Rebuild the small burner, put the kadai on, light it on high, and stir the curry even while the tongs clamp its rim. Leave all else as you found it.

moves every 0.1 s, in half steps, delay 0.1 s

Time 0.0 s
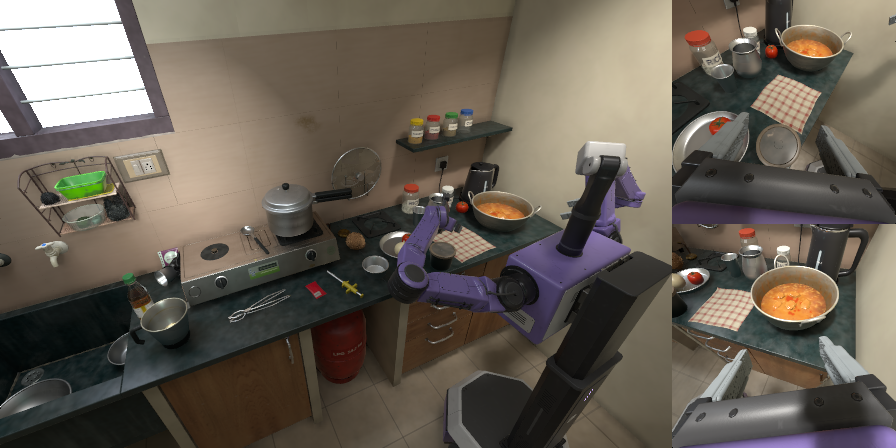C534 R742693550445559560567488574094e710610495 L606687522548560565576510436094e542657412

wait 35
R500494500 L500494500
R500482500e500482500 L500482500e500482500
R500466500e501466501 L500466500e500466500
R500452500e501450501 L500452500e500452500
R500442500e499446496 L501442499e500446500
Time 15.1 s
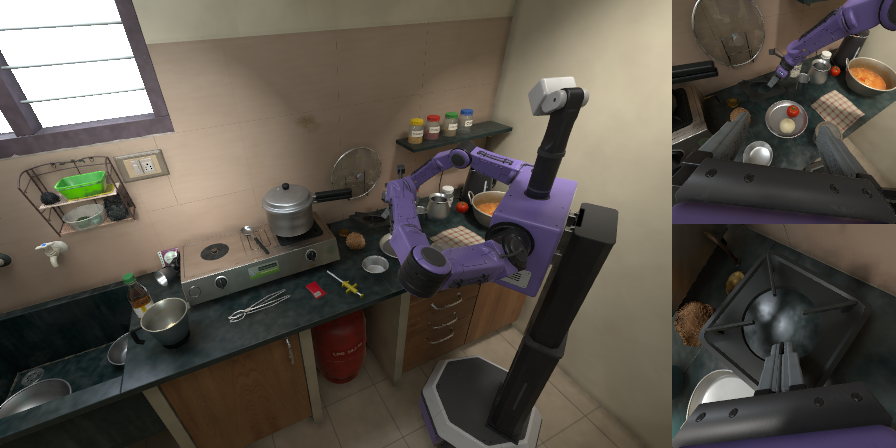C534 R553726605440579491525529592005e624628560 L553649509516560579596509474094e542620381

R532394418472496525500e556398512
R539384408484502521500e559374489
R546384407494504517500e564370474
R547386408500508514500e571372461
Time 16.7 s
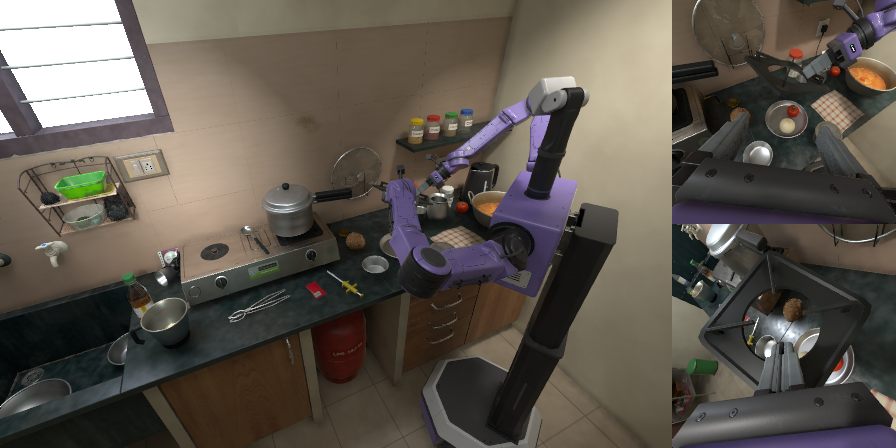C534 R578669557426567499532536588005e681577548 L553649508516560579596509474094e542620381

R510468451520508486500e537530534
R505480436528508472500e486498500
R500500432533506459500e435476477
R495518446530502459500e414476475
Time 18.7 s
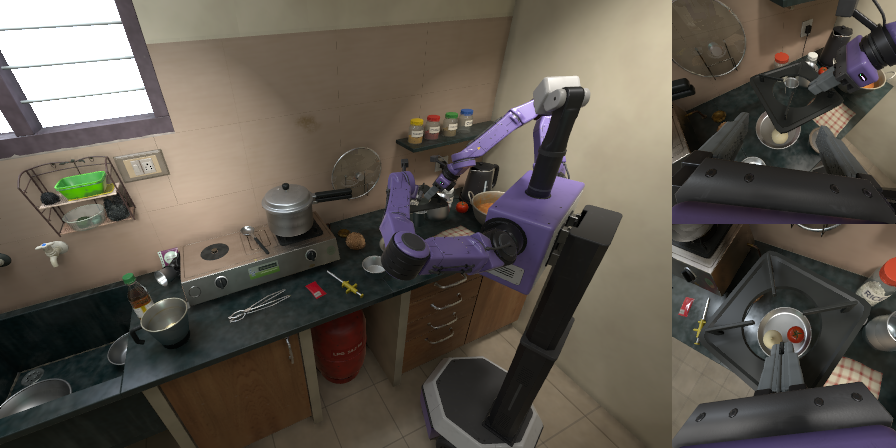C534 R591669552454584529554500584005e686580551 L561649521526560576592510461094e535619395

B500500440
L503498500 B501500435
R503496500 B501500431
L501500501 B500500426
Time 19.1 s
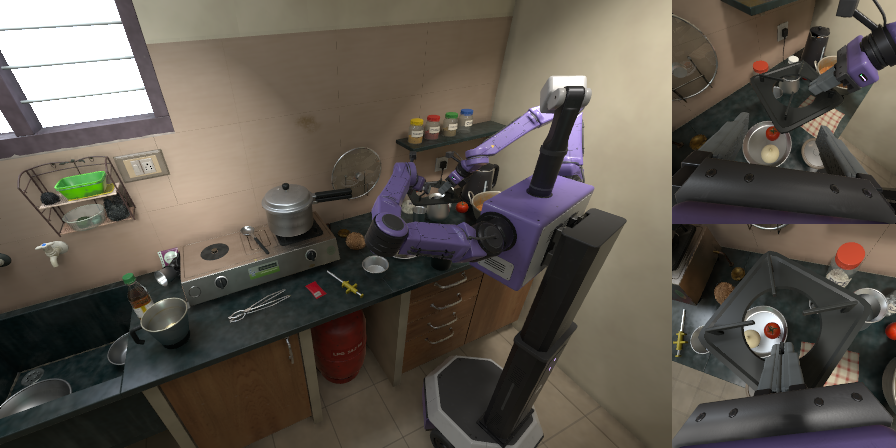C534 R610669561460584537568500574005e702580544 L575649537539560570583510446094e527619416

B500500423
B501500419
B501500417
R501498499 B501500414
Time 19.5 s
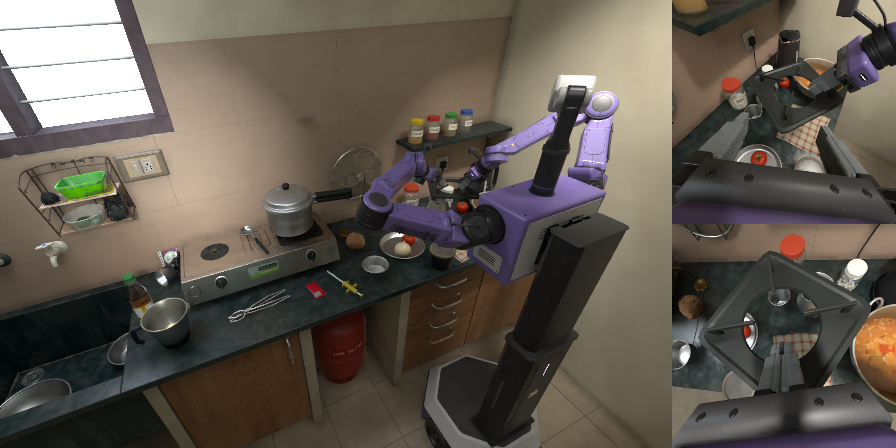C534 R635669568469584545582500557005e721580531 L596649553554560560569510428094e522619445

B501500413
B501500411
B501501410
B501501410
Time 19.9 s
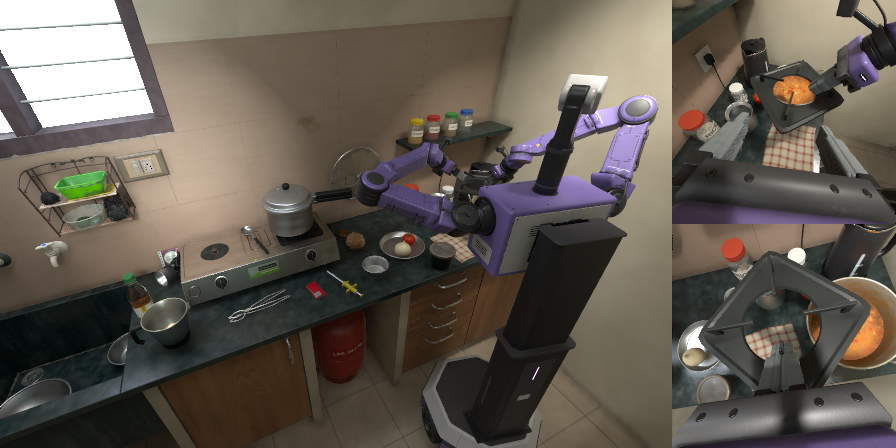C534 R665669570482584551594500534005e738580512 L623649564567560544549509413094e524619478

B501501412
B501501413
B501501415
B501501417
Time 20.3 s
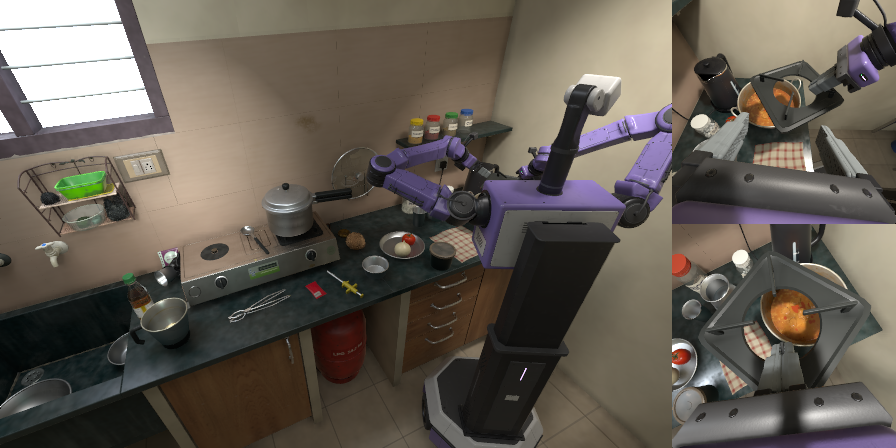C534 R694669563495584554600500509005e750580489 L652649569576560526525509404094e534619511

B501501420
B501501423
B501501427
B501501432
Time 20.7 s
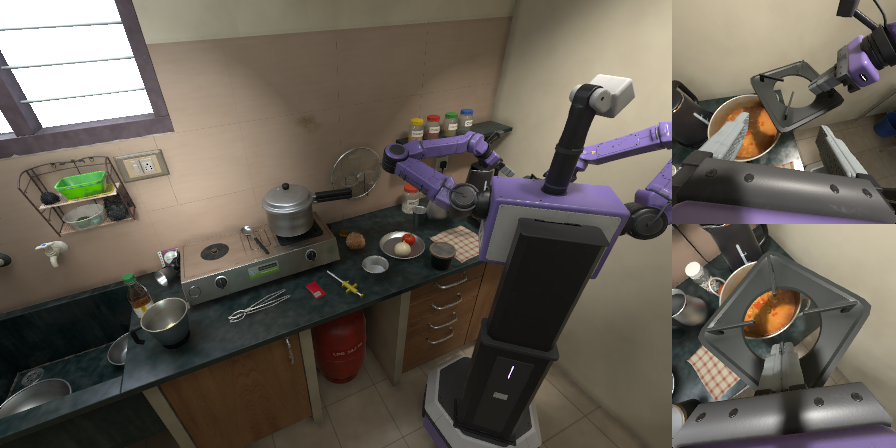C534 R718669551507584554599500486005e756580466 L678649566580560508503509400094e551619537

B501501437
B501501442
B501501447
B501501454
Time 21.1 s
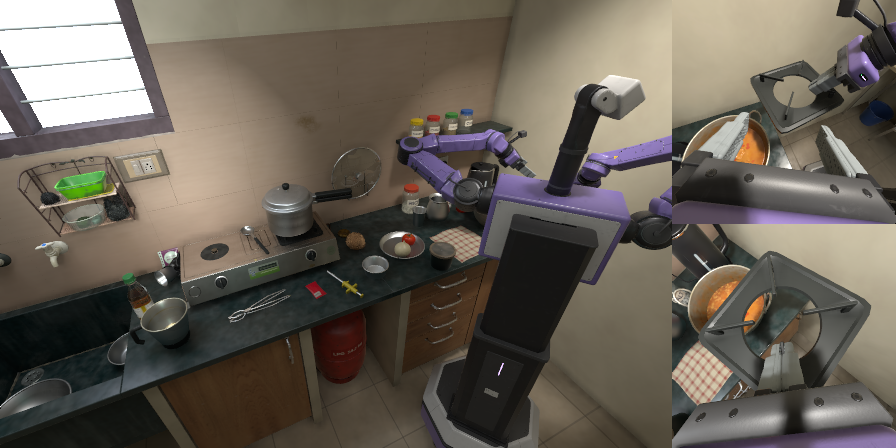C534 R734669538517584551595500469005e757580447 L698649560580560494485510402094e568619555

R499498501 B501501460
L497498500 B501501467
B501501473
R497496500 B500501480
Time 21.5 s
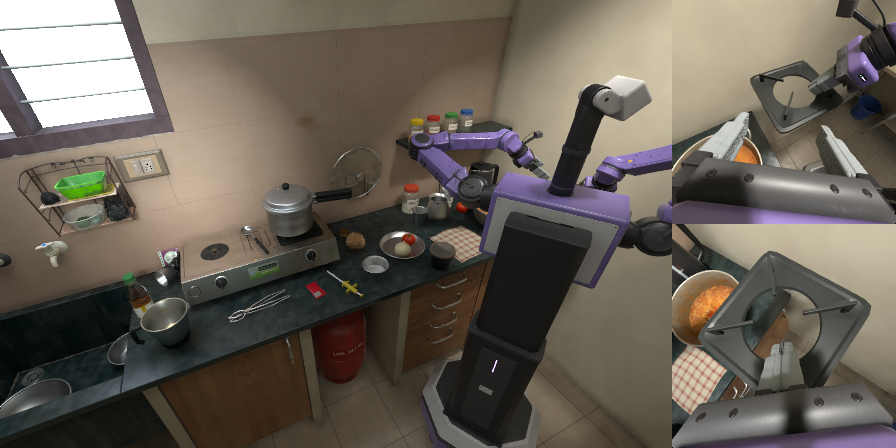C534 R743670529522584549591500459005e755580435 L710649555579560485474510404094e581619564

R497496500 L497500500 B500501487
R497496500 L497500500
hold
hold
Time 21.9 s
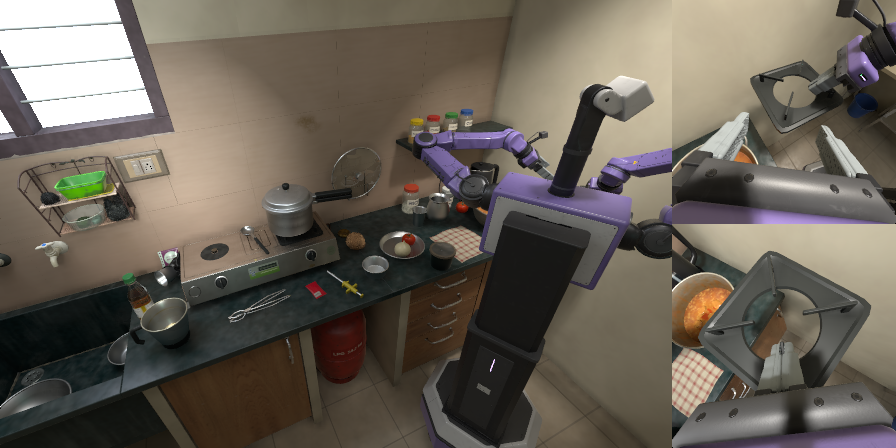C534 R746669526524584549590500456005e754580431 L712649553578560482471510405094e586619567

hold
hold
hold
L493492516500492500500 B500500500
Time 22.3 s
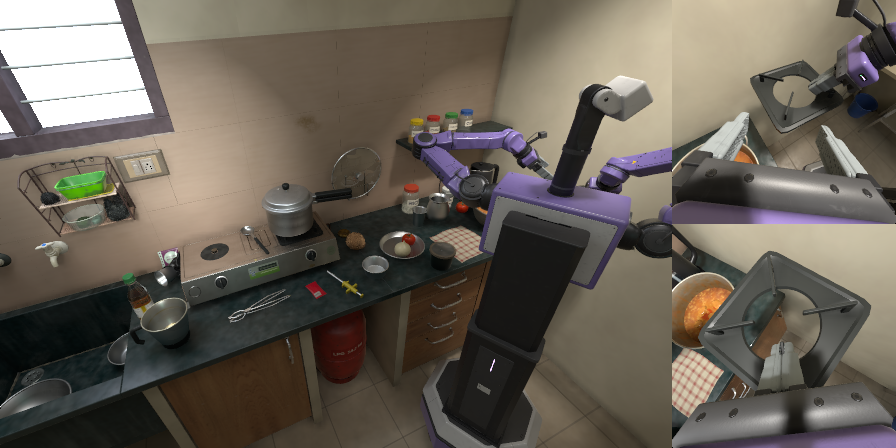C534 R745669527524584549590500456005e754580431 L712649553578560482471510405094e585619567

L483486537500484500500
L467480572500466503500
L455482600499452504500
L443488624499438504500
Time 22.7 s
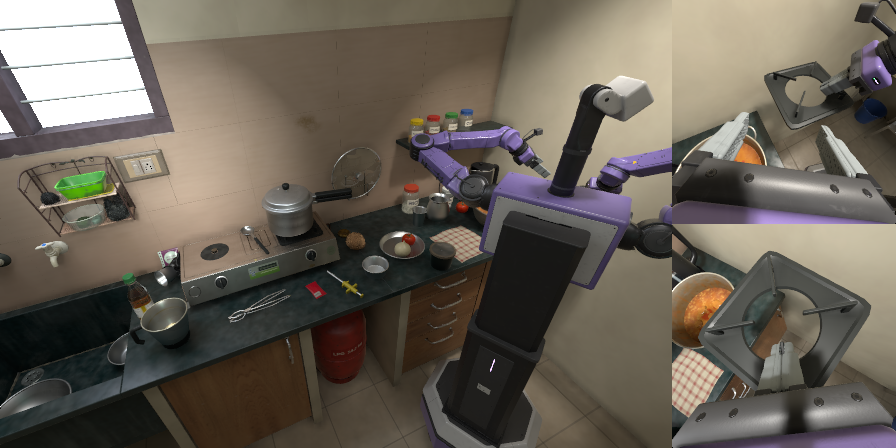C534 R745669526524584549590500456005e754580431 L709647561579560492483509402094e582620566

L435498637499432504500
L423506638499426504500
L414512635497424506500
L403516627496422504500
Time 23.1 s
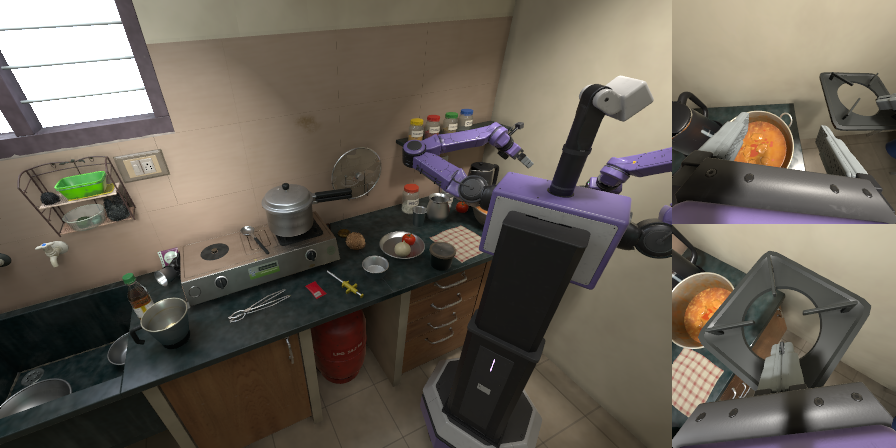C534 R745669527524584549590500456005e754580431 L697647584575562523523508403094e575625562

L393518619496422504500
L385520611497422503500
L376520602497422503500
L368522588496422504500
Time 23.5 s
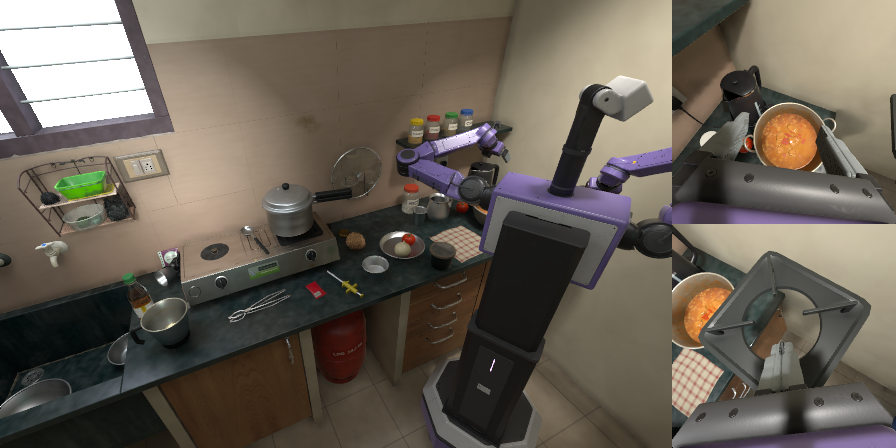C534 R745669527524584549590500456005e754580431 L678650605556564552564506423094e569633558

L361524575494420503500
L354526563494420503500
L350526555496420501500
L347526544496420501500
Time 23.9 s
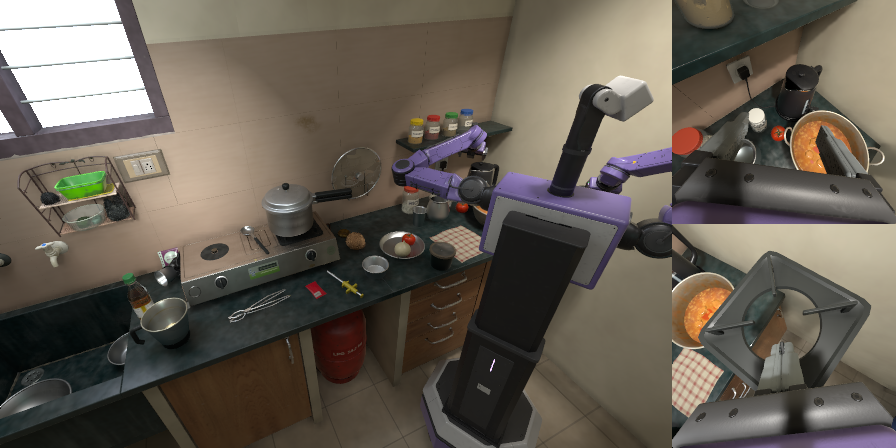C534 R745669527524584549590500456005e754580431 L654654618527567569592504460094e564642555

L346528531494420500497
L346530512494418500500
L346530497494418500500
L347530485494418500500
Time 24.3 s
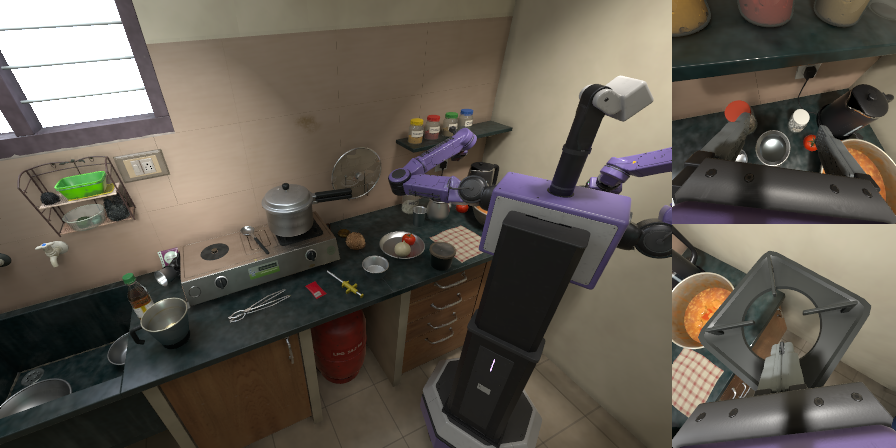C534 R745669527524584549590500456005e754580431 L627659623493569572600503507091e561650550

L349530478496420499500
L355532466496420499500
L362534457497420497500
L369536444496418496500
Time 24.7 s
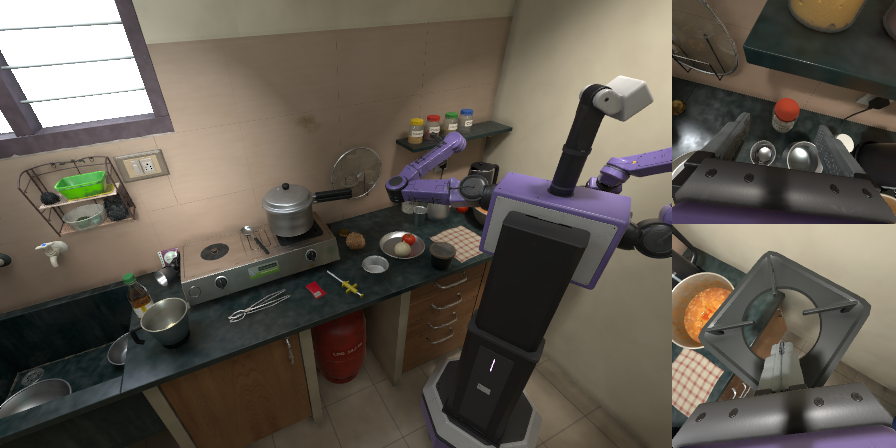C534 R745669527524584549590500456005e754580431 L601665619463572559585502552091e557655543

L375538435496418496500
L382538428496420496500e469464452
L386540424497420497497e468450447
L392544419499420496500e468444442
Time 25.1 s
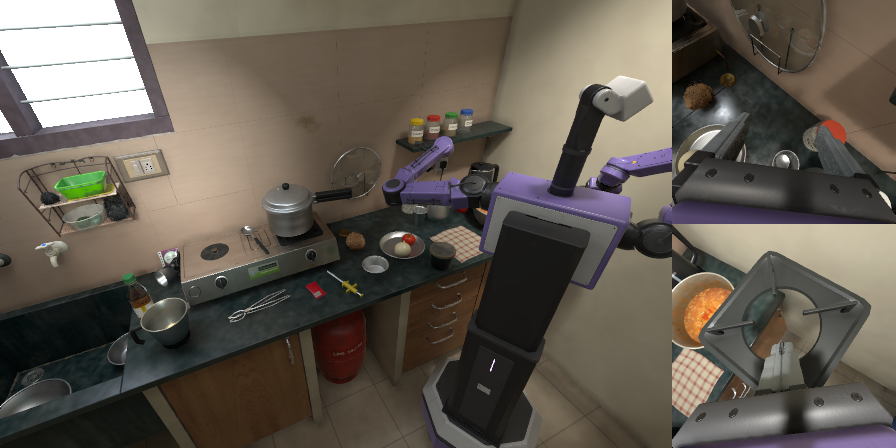C534 R745669527524584549590500456005e754580431 L580671608442574534552501586091e553654535

L395548416499420496500e472450440
L396554420500426497500e478464440
L394558427500434497500e482478439
L390568445500450497500e488500442
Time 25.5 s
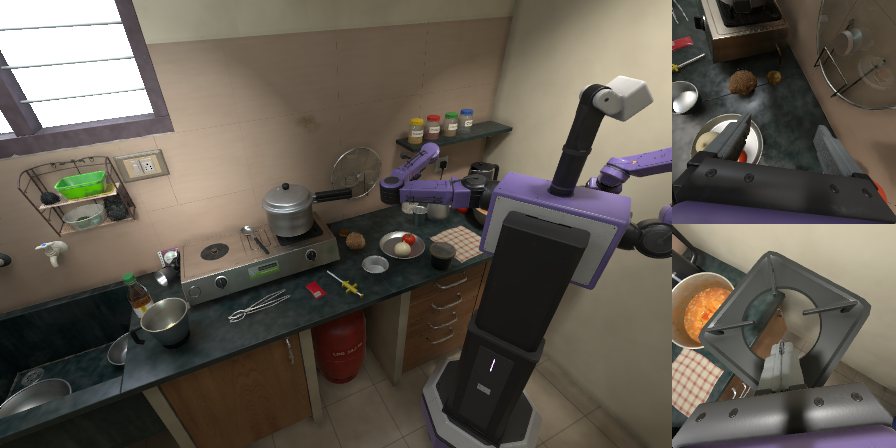C534 R745669527524584549590500456005e754580431 L559681592435576502503500600088e547645522

L386574461500464497500e493530445
L384582479500480500500e499554450
L385586495500490500500
L390592508
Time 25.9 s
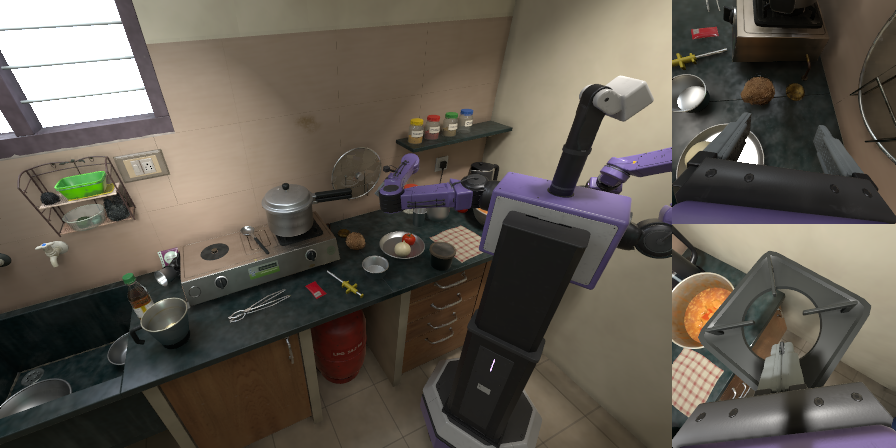C534 R745669526524584549590500456005e754580431 L541693587436577491486500599088e546650514

L395594516
L406598525
L419596532
L440580531
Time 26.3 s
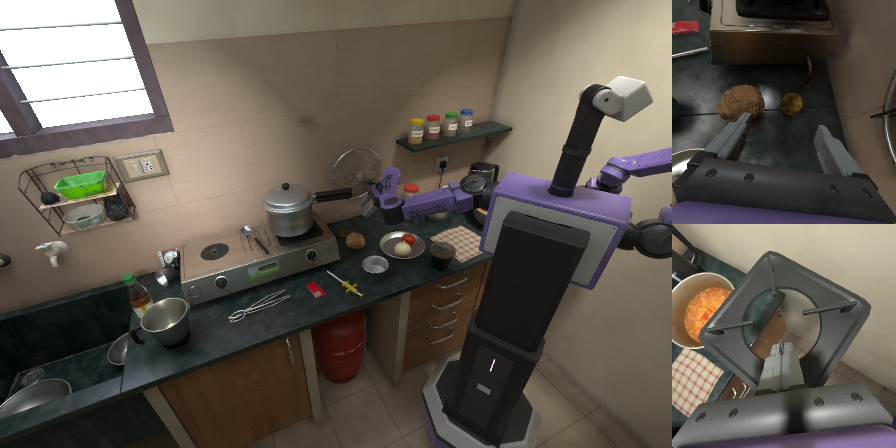C534 R745669526524584549590500456005e754580431 L523710590437577490485500599088e548661512

L460556525
L479530515
hold
hold
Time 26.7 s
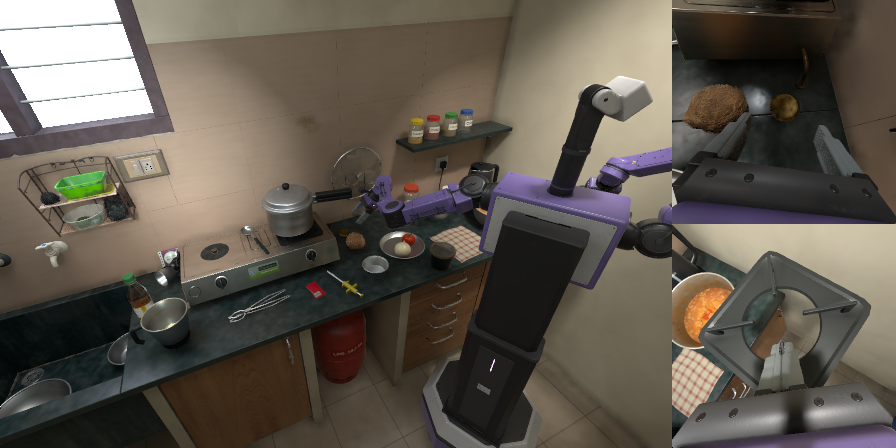C534 R745669527524584549590500456005e754580431 L516720594437577490485500599088e551668515

hold
hold
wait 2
L492508500
L479520498
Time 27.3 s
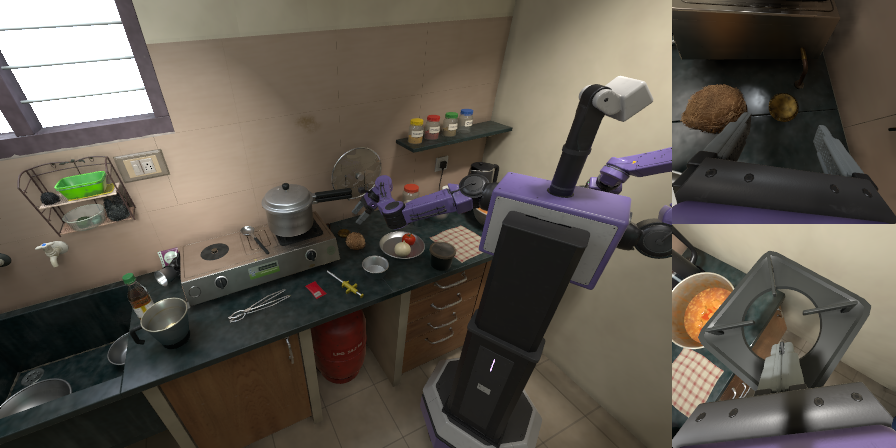C534 R745669527524584549590500456005e754580431 L516720594436577491486500599088e551668515

L460542497
L446558494
L438570494
L436572492
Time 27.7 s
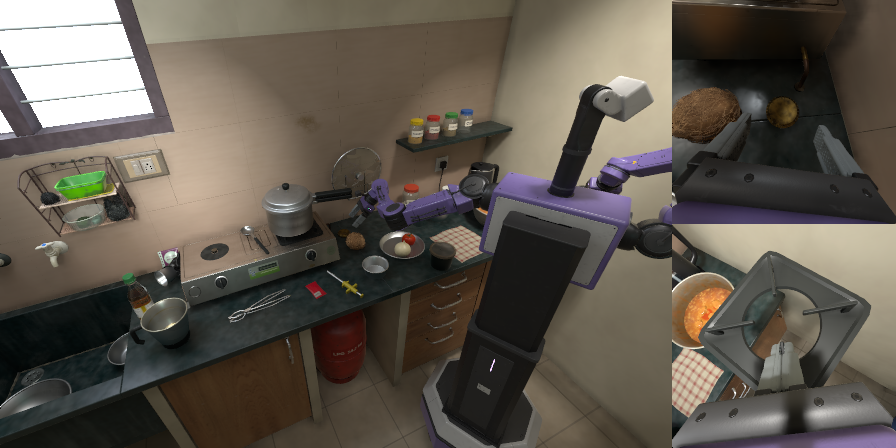C534 R745669526524584549590500456005e754580431 L510726594436577491486500599088e553671516

L445564493
L456552493
L470536496
L483522497
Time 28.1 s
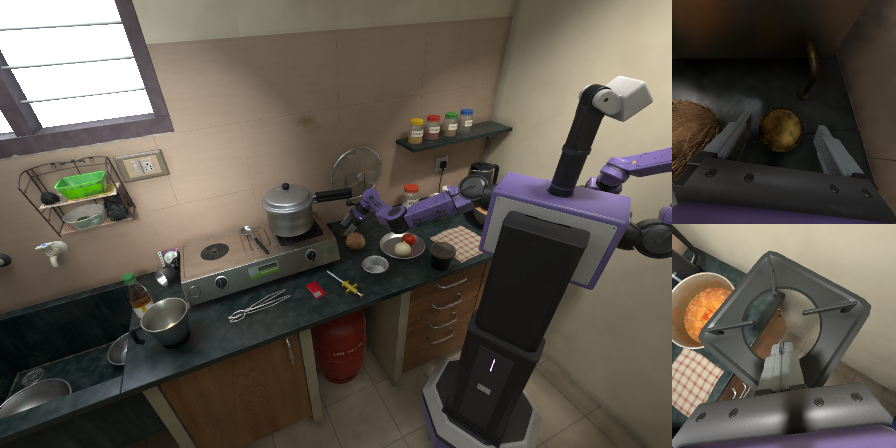C534 R745669527524584549590500456005e754580431 L500737592437577490485500599088e556676518

L492510500
hold
hold
hold
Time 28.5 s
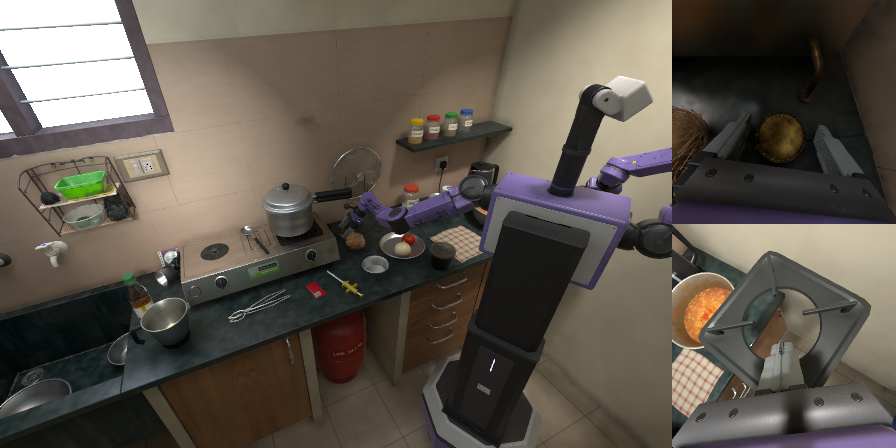C534 R745669527524584549590500456005e754580431 L498740592436577491486500599088e557678519

L500500500500500500460
L499500499500500500460
L499500499500500500460
L500500500500500500490
L501500499500500500490
